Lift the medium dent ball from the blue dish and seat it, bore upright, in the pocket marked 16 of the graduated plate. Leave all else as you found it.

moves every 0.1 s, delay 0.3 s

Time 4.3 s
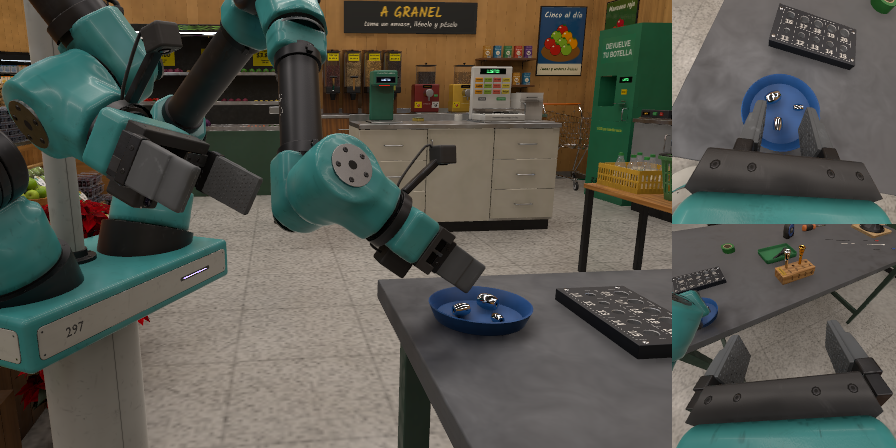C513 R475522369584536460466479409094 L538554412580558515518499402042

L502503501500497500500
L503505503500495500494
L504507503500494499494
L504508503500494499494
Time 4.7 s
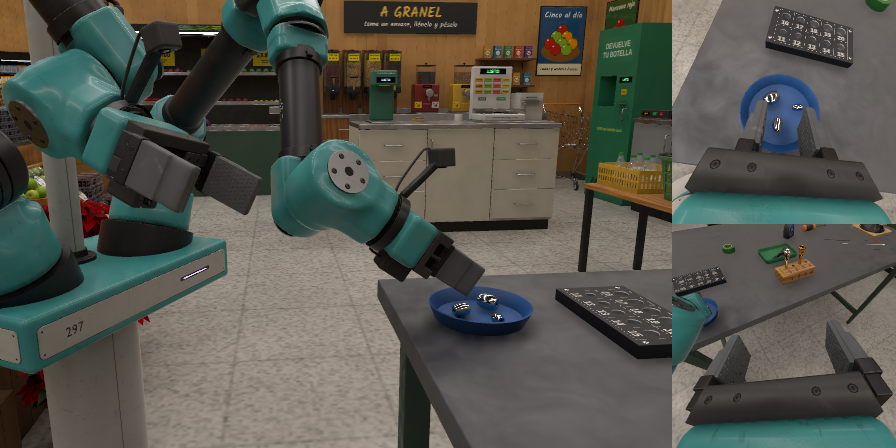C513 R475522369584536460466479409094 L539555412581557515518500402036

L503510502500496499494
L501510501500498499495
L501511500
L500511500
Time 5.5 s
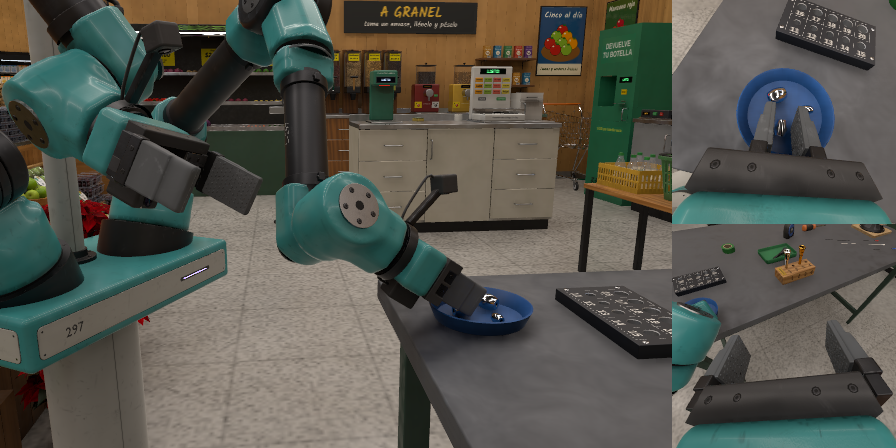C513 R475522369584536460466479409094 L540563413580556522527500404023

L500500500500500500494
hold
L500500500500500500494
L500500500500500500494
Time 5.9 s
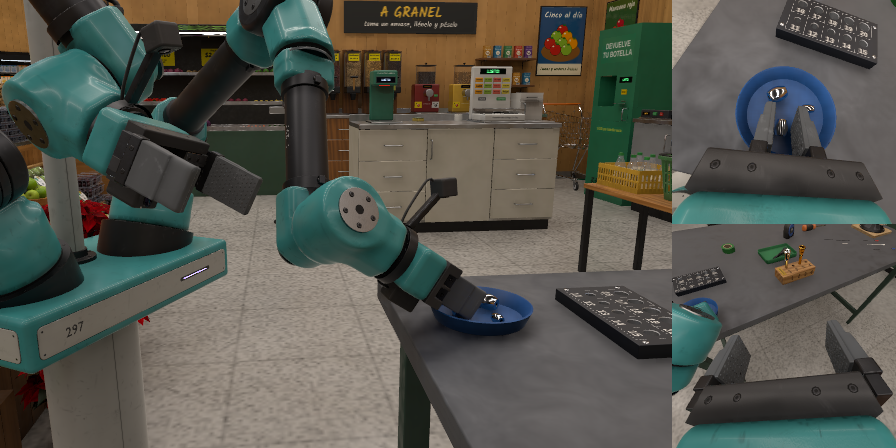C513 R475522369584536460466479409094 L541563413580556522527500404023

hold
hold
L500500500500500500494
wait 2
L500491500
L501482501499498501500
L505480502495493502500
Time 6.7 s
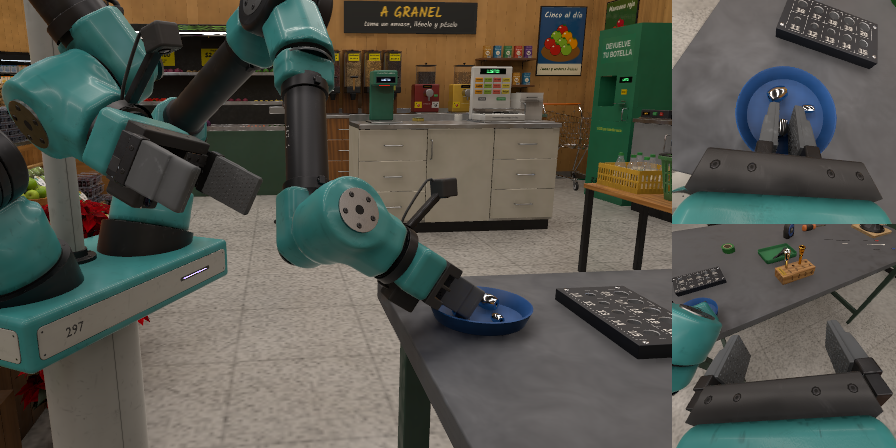C513 R475522369584536460466479409094 L541563413580556522527500404015

L510484504491486502500
L516487507487479503500
L521490508484474504500
L523494509482472505500
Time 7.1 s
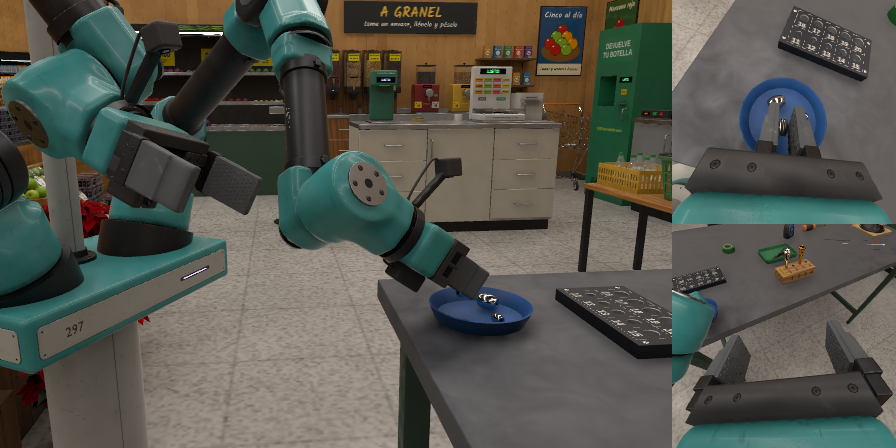C513 R475522369584536460466479409094 L542557414577558525534495406015

L523496508482472505500
L524498508482472505500
L525500508482472504500
L525500508482472504500
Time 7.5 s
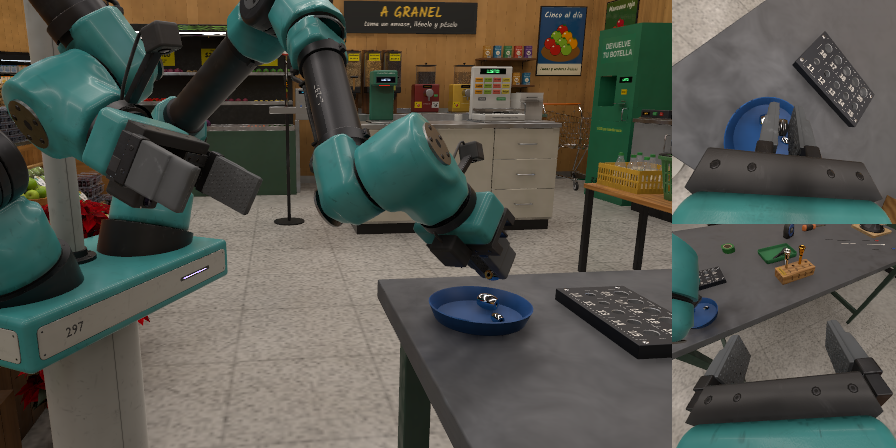C513 R475522369584536460466479409094 L551553417561571536568478430015

L524500507482472505500
L525501507482472505500
L525501506482473504500
L525502506482473504500
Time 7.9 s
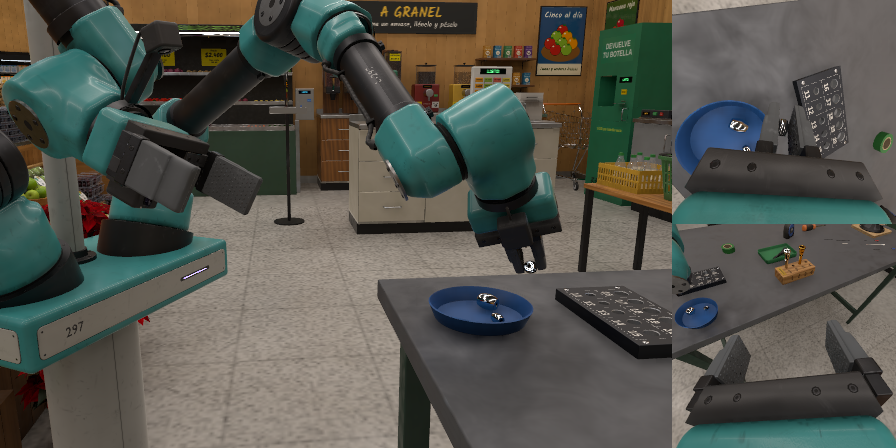C513 R475522369584536460466479409094 L562553421539584536591470472015

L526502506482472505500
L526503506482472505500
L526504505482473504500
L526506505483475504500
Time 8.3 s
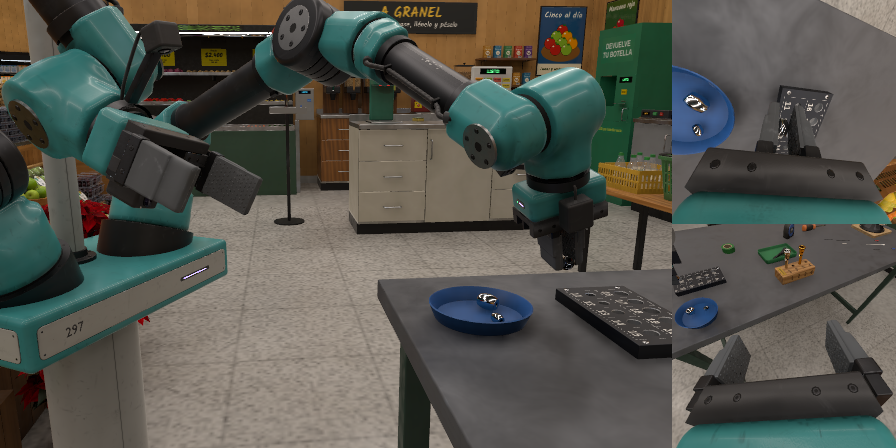C513 R475522369584536460466479409094 L573554424520595524595475520015

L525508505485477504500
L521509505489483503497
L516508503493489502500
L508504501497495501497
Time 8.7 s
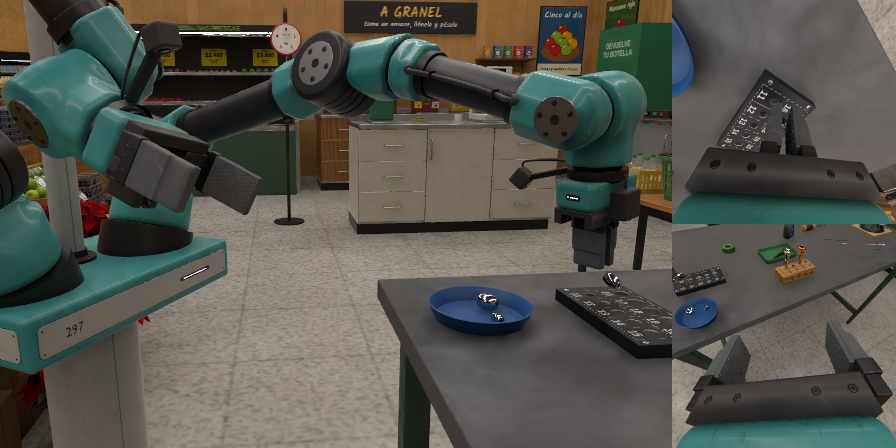C513 R475522369584536460466479409094 L584556426508600503580492560008

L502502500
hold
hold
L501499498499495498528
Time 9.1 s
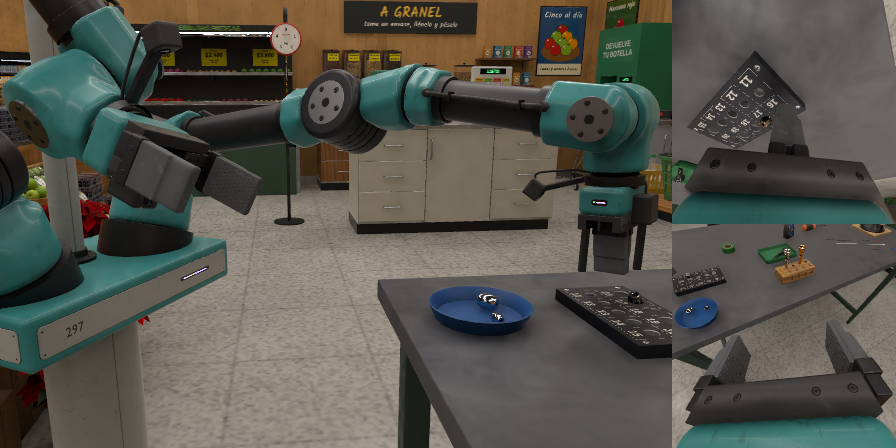C513 R475522369584536460466479409094 L590558427505600495570500571000

L502499496499488496500
L504498494498481493500
L506500491498476491500
L506498491497473489500
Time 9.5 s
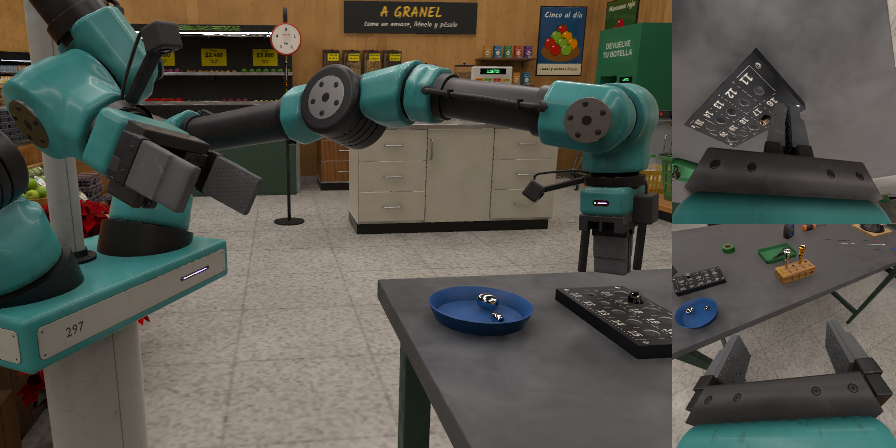C513 R475522369584536460466479409094 L590558427507600495566499575008

L506499490497471488500
L507498491497470488500
L507501490497470489500
L506500491497472489500
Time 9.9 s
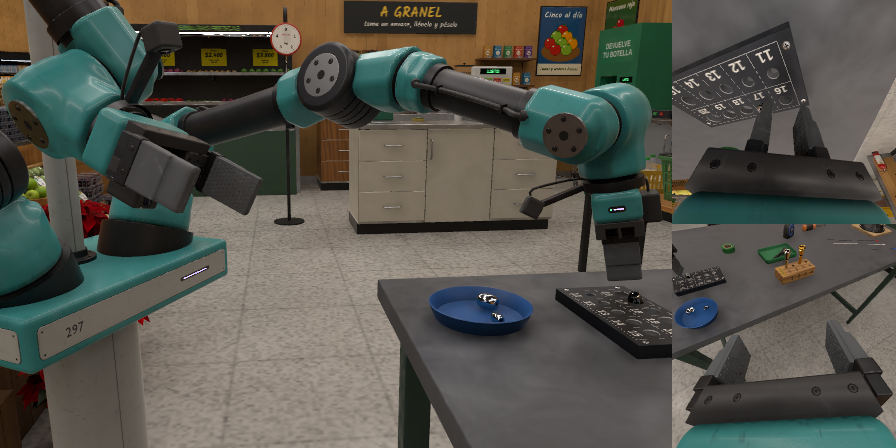C513 R475522369584536460466479409094 L592558423523597497533495594028

L505500491497475490500
L504500493498481492500
L503501495499488495500
L502500498499494498500
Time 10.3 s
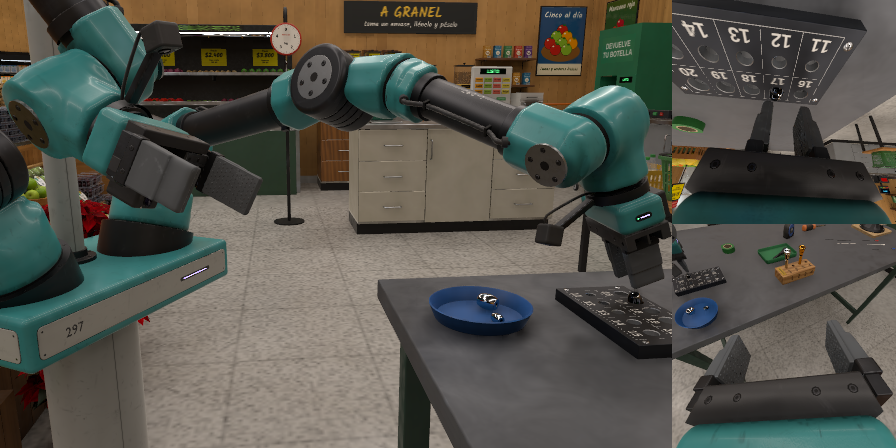C513 R475522369584536460466479409094 L595558419538592507490497599028

hold
hold
hold
L500504500
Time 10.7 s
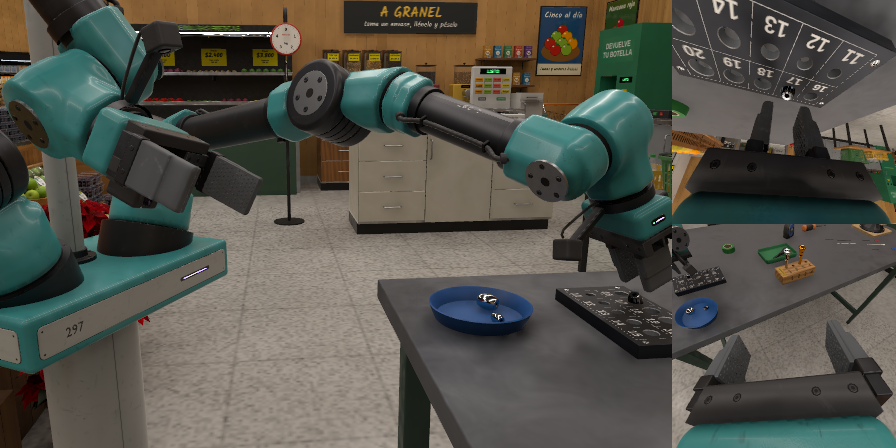C513 R475522369584536460466479409094 L596558417542590511474500597028

L500509500
L500511500
L500509500
L500507501
L500505501
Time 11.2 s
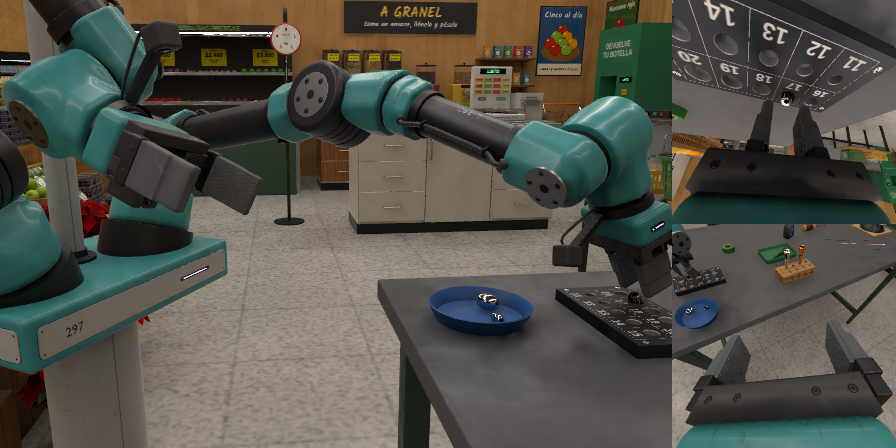C513 R475522369584536460466479409094 L596560417542590511474500597028

L500502500
hold
L500501500500500500494
hold
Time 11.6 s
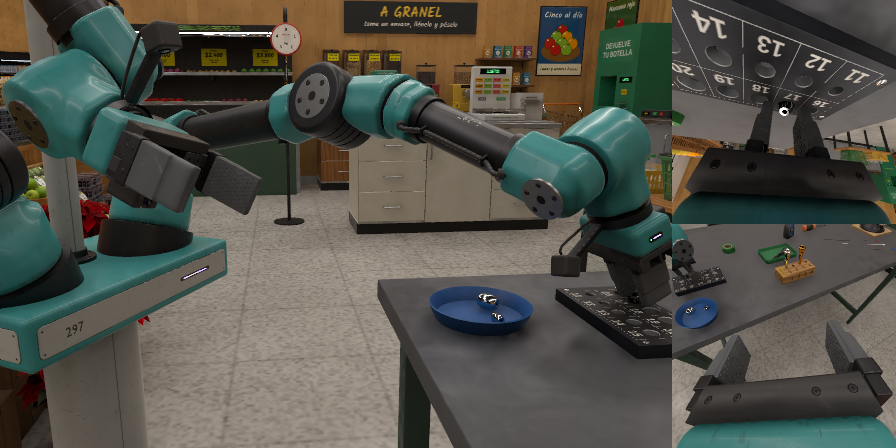C513 R475522369584536460466479409094 L596563417542590511474500597028

L500501500500500500494
L500501500500500500494
L500501500500500500494
hold
L500501500500500500494
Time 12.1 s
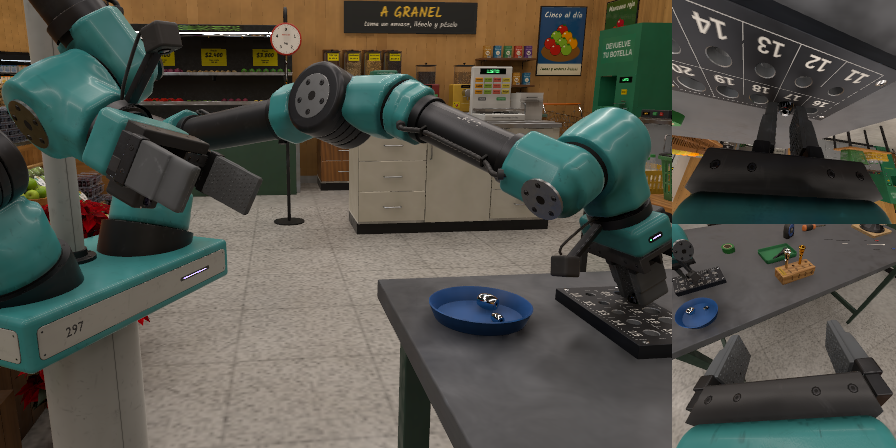C513 R475522369584536460466479409094 L596563417542590511474500597018

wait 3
L500495500
L500489500500501500500
L500488501500505502500
L500492503500511504500
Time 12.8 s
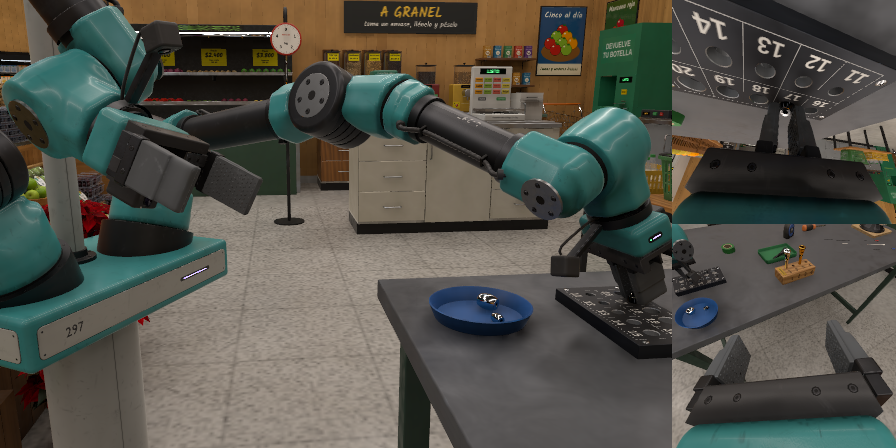C513 R475522369584536460466479409094 L596563417542590511474500597015

L500495505500518507500
L500496508500524510500
L499499509500526511500
L499500509500525510500
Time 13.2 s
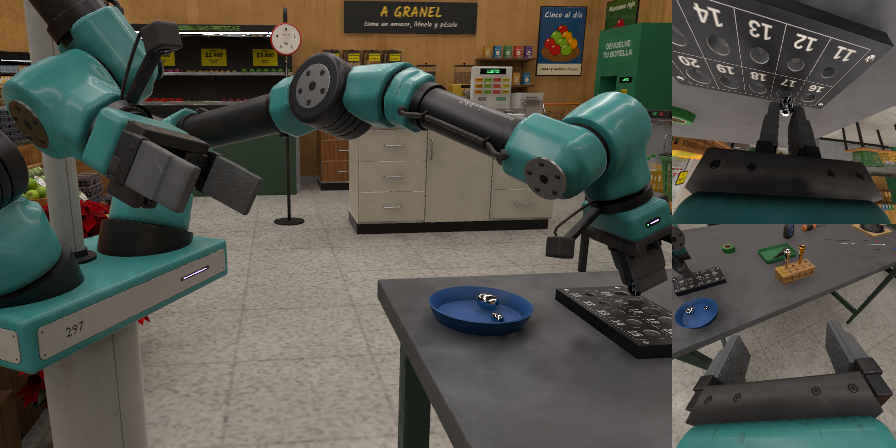C513 R475522369584536460466479409094 L596559418539592506486499599015

L499501507501519508500
L499502506501512505500
L499502503500507502500
hold
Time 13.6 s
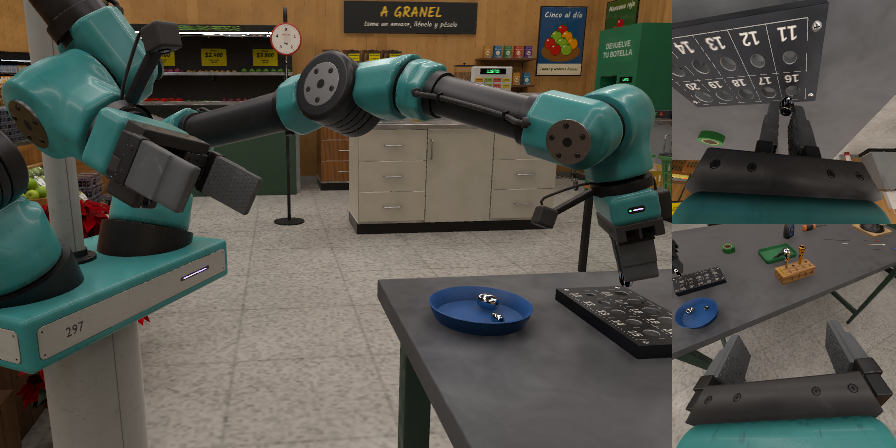C513 R475522369584536460466479409094 L596558422525597495523499597015

hold
hold
L500505500
L500510500
L500511500
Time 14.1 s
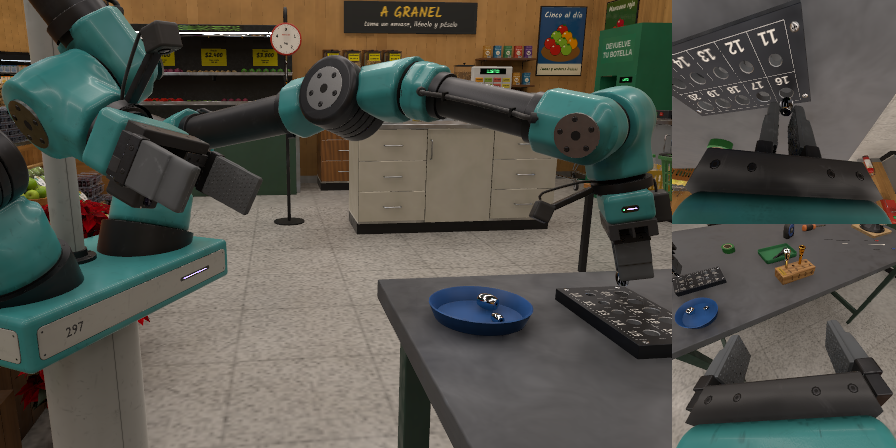C513 R475522369584536460466479409094 L595559423522597493531500595015

L500509500
L500506500
L500503500
hold
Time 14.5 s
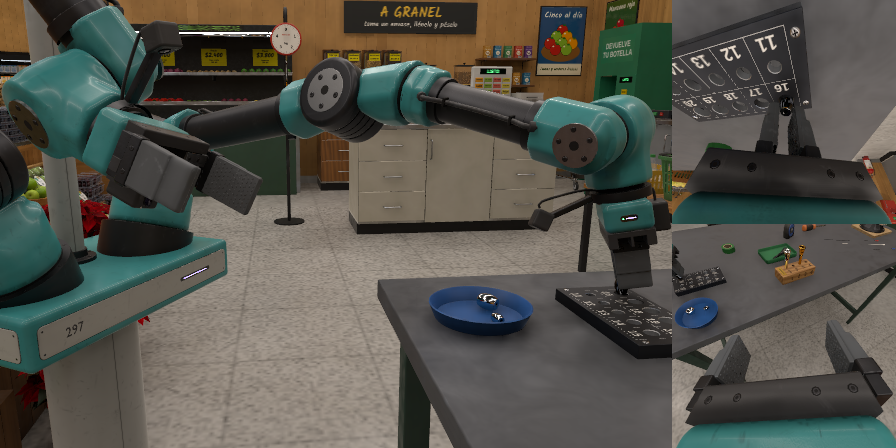C513 R475522369584536460466479409094 L595562423522597493531500595015

hold
hold
L500500500500500501511
hold
hold
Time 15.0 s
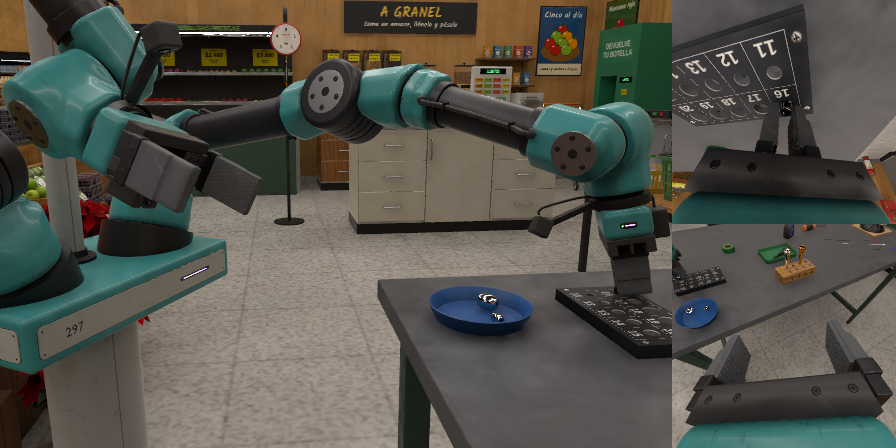C513 R475522369584536460466479409094 L595564423522597493531500595015

hold
L500496500500500500504
L500489500
L498481501500500500510
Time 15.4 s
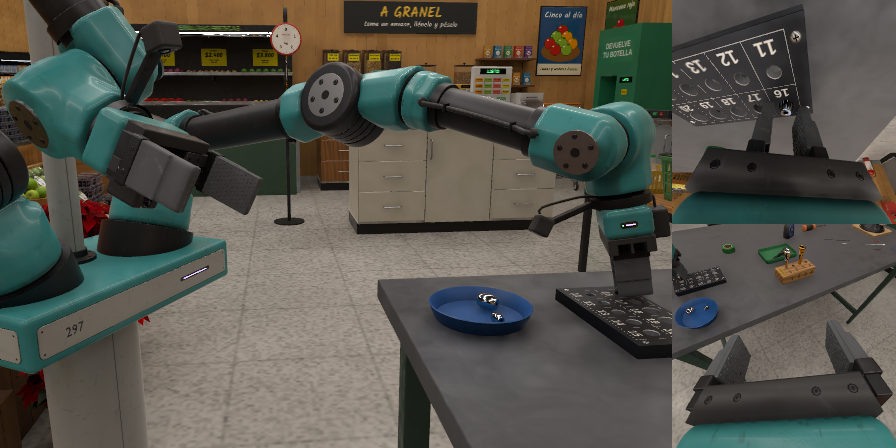C513 R475522369584536460466479409094 L595564423521597493531500595026

L495476503
L491471506500500500515
L487469508
L487472508500500500511
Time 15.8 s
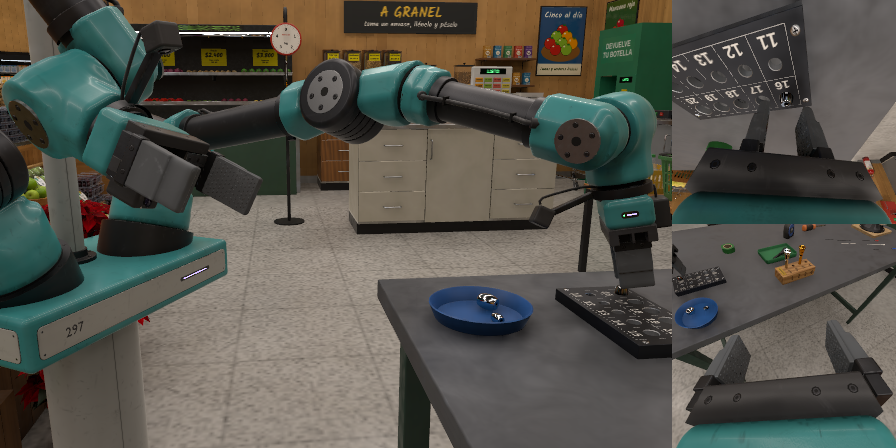C513 R475522369584536460466479409094 L595559423521597493531500595039

L490480506
L495489503
L498495501
hold
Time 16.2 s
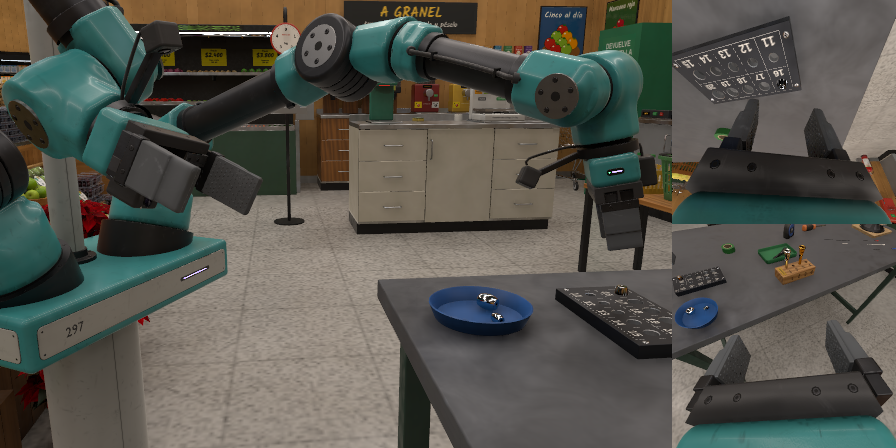C513 R475522369584536460466479409094 L590547426521597493531500595060

hold
hold
hold
hold
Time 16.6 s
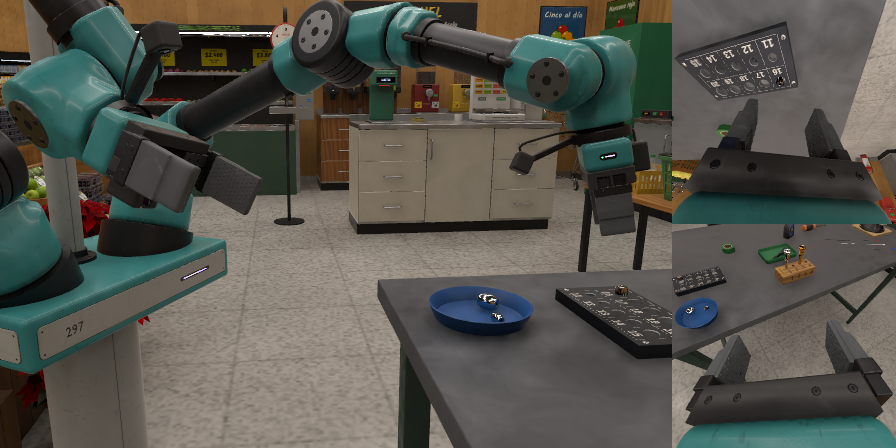C513 R475522369584536460466479409094 L589543427521597493531500595060

hold
hold
hold
hold
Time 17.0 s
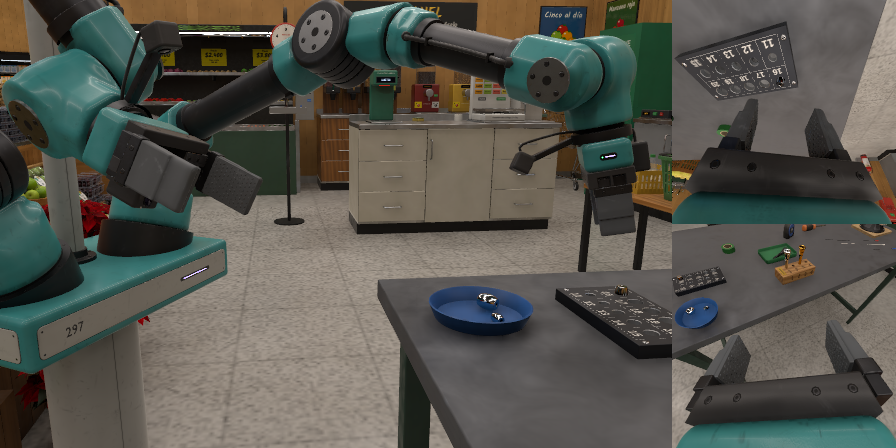C513 R475522369584536460466479409094 L589544427521597493531500595060

hold
hold
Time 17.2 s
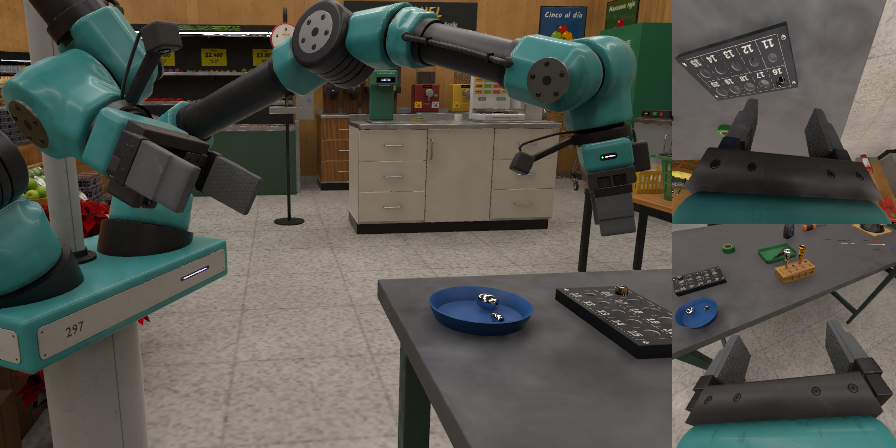C513 R475522369584536460466479409094 L589544427521597493531500595060

hold
hold
hold
hold
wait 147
done
